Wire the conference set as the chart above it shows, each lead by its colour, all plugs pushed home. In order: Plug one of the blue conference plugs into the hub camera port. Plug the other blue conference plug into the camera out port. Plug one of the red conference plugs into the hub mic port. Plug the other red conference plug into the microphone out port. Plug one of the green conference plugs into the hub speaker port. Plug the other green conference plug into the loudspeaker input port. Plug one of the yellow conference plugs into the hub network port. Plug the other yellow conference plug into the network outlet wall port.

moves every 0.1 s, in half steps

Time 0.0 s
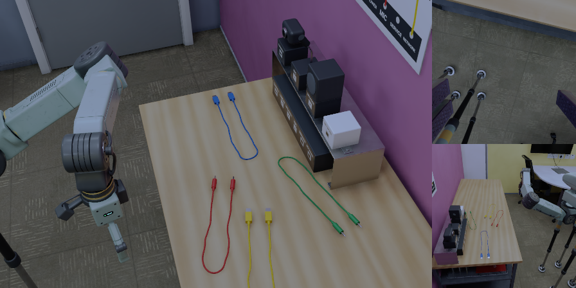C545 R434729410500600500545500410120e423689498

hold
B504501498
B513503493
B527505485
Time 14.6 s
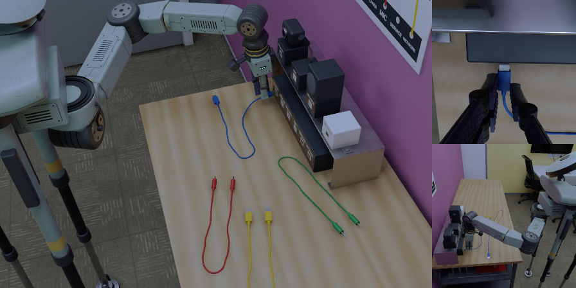C545 R519760555511599503526500403015e425710577

R507500504
R511500504
R512500502
hold
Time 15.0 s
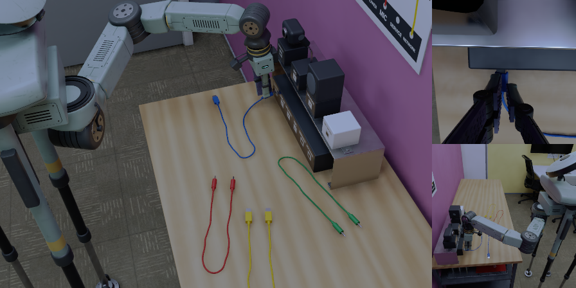C545 R521760556511599503526500403000e427710577

hold
hold
hold
hold
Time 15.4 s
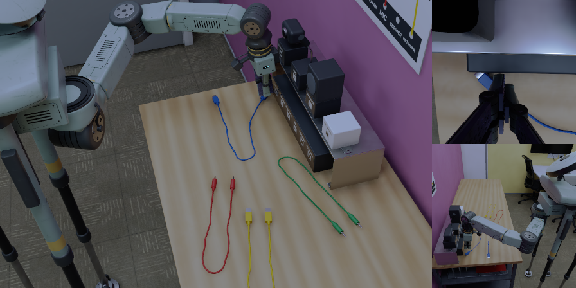C545 R521760556511599503526500403000e427710577

R498500502500490500510
R495498503500482500513
R495498505500474500500
R495498505500472500516
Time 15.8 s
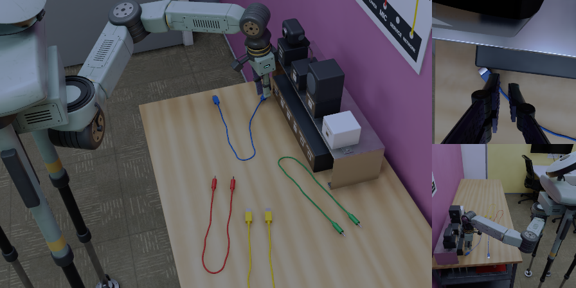C545 R520760557511599504539500408015e427710577

R495500505500472502500
R495498505500472502508
R495498505500472500500
R493498505500472500511
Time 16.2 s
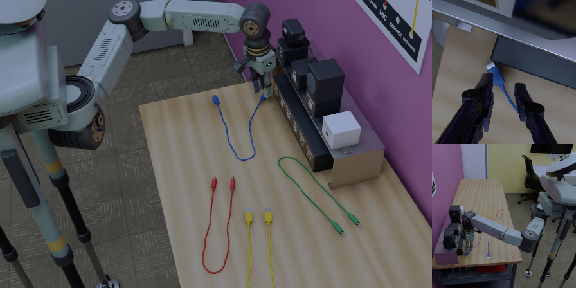C545 R519760558509599506557500418028e426708576

R493498505500472500500
R495498505500472500508
R495498505500476500500
R495498503500480502500
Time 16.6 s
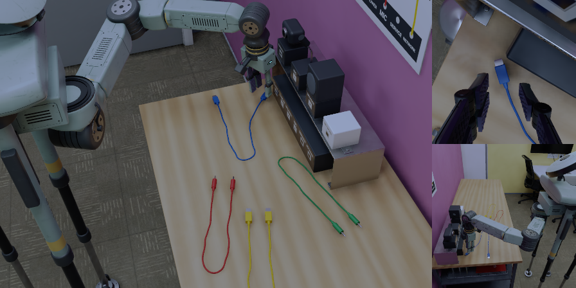C545 R518759559508599508571500430038e426707576

R498500502500488502500
hold
hold
hold
R504516503498494498493
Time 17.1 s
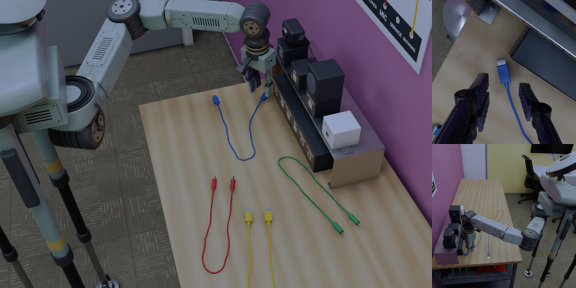C545 R518759559507599508573501432038e426706576

R507532504498486498500
R505538503500488500500
R502532500
R500520500
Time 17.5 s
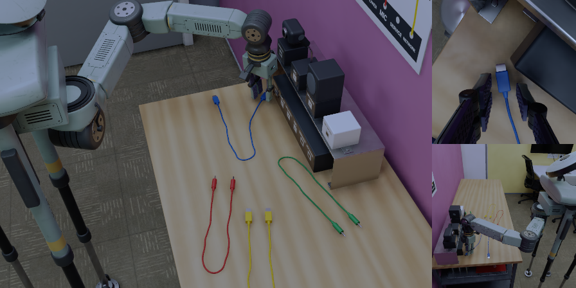C545 R519766559507599508578500437031e427709576

hold
hold
R500502500500500500469
hold
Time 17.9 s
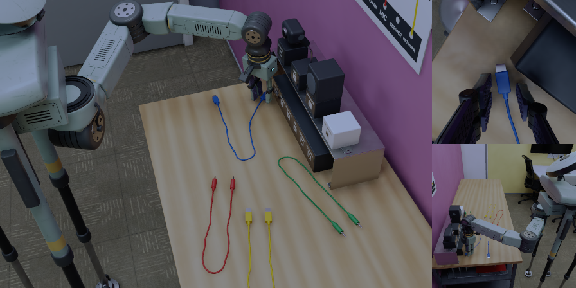C545 R519767559507599508578500437031e427709576

hold
hold
hold
hold
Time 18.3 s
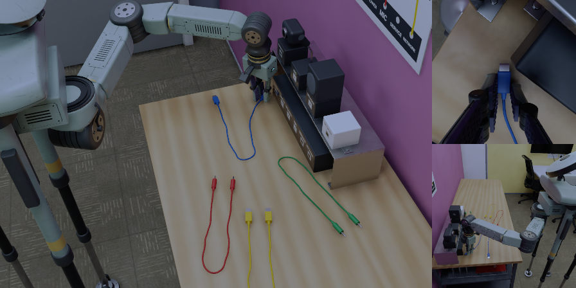C545 R519767559507599508578500437015e427709576

hold
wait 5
R502502500
hold
R502502500
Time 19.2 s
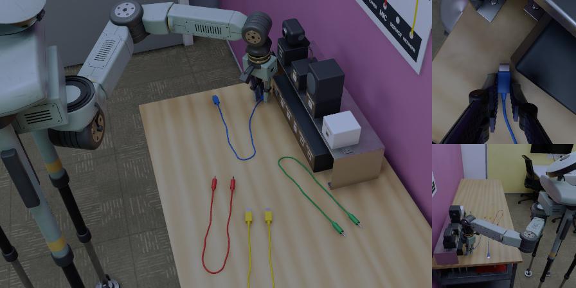C545 R519767559506599508578500437015e427710576

hold
hold
R496492497500510500500
R491484494500520500500
R487478491500524500500
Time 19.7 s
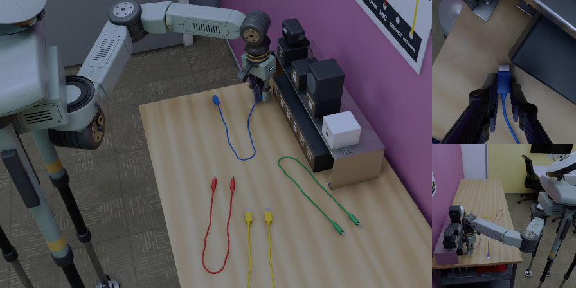C545 R518765559507599508573500432015e426709577

R487480491500526500500
R491486492500528500500
R495492493500528500500
R498494491500528500500
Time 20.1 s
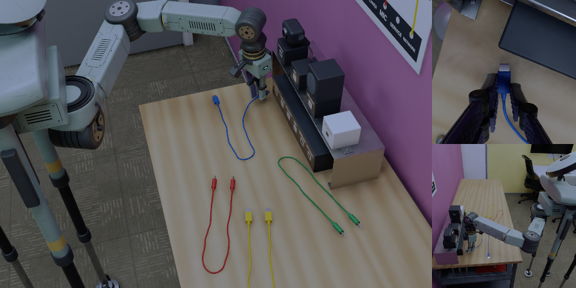C545 R516762557509599506557500418015e424709577

R498494491500528500500
R497494493500528500500
R497494493500528500500
R497494493500528500500
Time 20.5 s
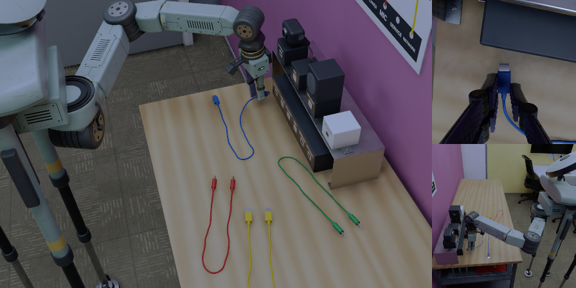C545 R516761555510599504539500408015e423709578

R499494494500526500500
R509494498498520500500
R516496501498512500500
R514500501500506500500
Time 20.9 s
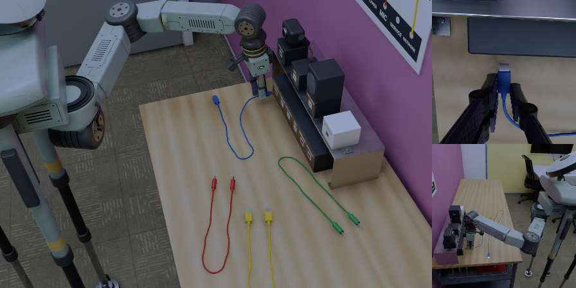C545 R517760555511599502527499404015e424710577

hold
hold
hold
R505498503500502500500
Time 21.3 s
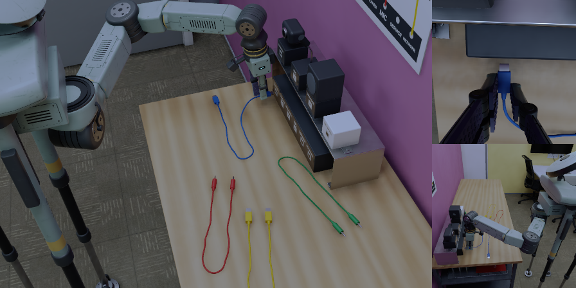C545 R518760555511599503527500404015e425710577

R509498504
R511500504
R511500504
R512500502
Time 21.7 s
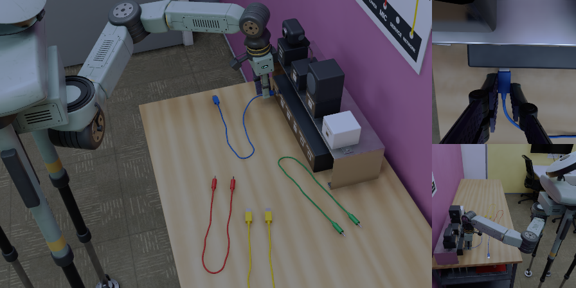C545 R520760556510599503526500403015e427710577

R512500502
hold
hold
hold
R510500502
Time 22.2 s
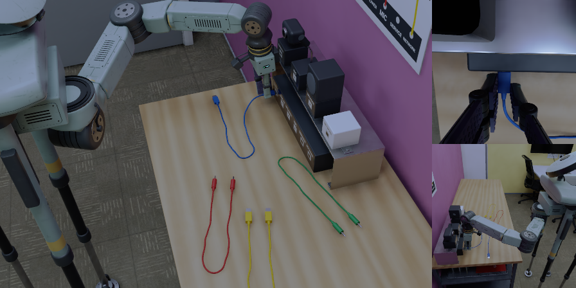C545 R521760556510599503526500403015e428710576

R514500503
R515500505
R517500506
hold
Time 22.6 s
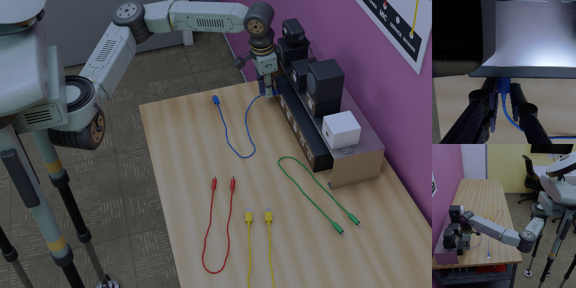C545 R522760556509600502526500403015e429710576

hold
hold
R506500501
R500500500
hold
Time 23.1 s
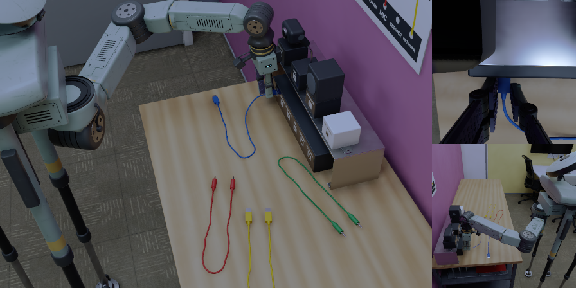C545 R522760556510599503526500403015e429710576

hold
R500498500500500500516
hold
hold
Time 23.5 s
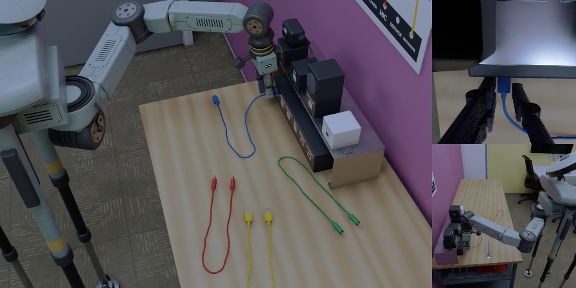C545 R522760556510599503526500403024e429710576

hold
hold
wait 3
R494482499
R486464497500496500503
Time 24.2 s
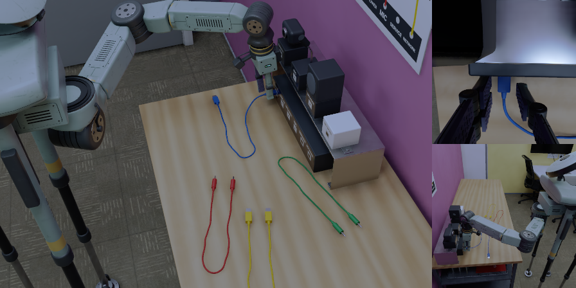C545 R522759556510599503526500403031e428709576

R470452498500476500500
R451460500500452500505
R436478501500428500500
R432498502500414500500
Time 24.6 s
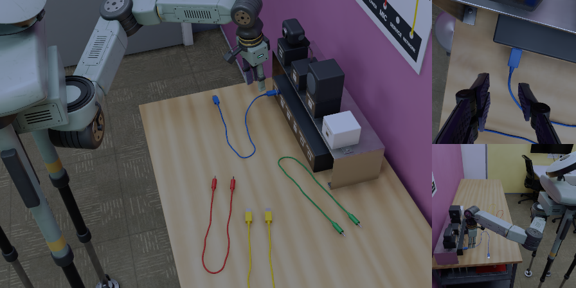C545 R513751556510599506554500416036e421703577

R428510504498406502500
R428512504498406502505
R430510504500408502500
R430510502500410502504
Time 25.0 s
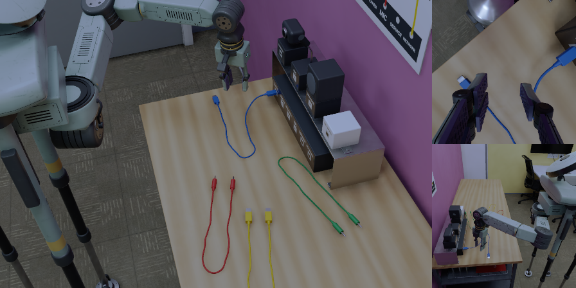C545 R498753557504599510595500467041e409698577

R436510501500418500500
R445508501500430500500
R459506502498446502500e473502501
R473504501498466502500e486524509
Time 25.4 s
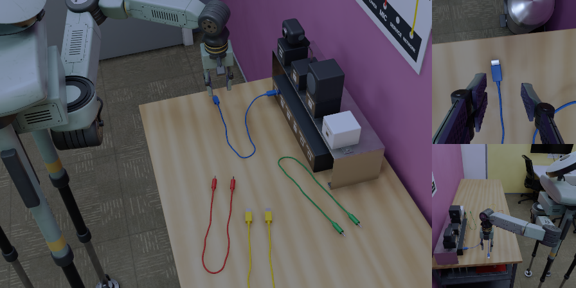C545 R486755557499599511598499517043e400695576

R487502502500482502500e494524509
hold
R500500500
hold
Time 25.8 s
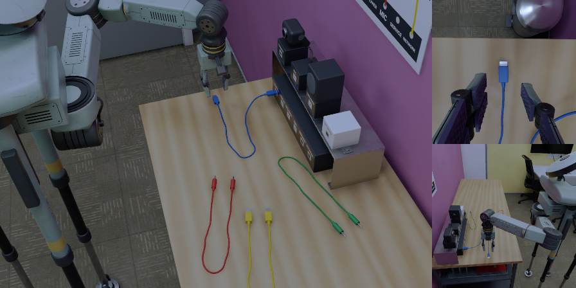C545 R485755557497599510597500525043e400698577

R500504500500500500492
R500518498
R501534496500500500487
R501544496
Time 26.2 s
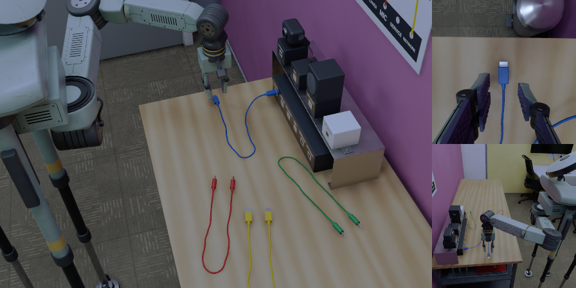C545 R485758557497599510597500525031e400699578

R500544498
R500538500
R500530500
hold
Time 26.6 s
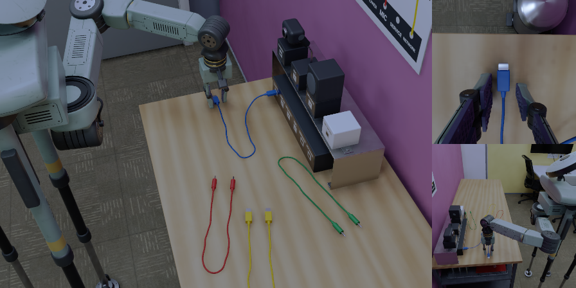C545 R485766557497599510597500525030e401703579

R500506500
hold
R500502500500500500470
hold
